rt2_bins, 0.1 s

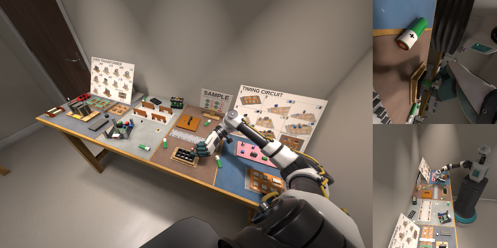R 394 -276 59, 51 72 -47, -81 58 0, 5, tips 15 33 124, 16 61 125, 7 45 62, -10 43 56, -22 42 51. Base. Head -30 38. Camera 106 -48 566, 63 -39 -67, -50 -87 4

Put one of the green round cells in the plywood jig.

0 128 128 126 128 128 128 255 128 125 130 128 131 130 128 128 128 128 128 128 128 128 128 128 128 128 128 128
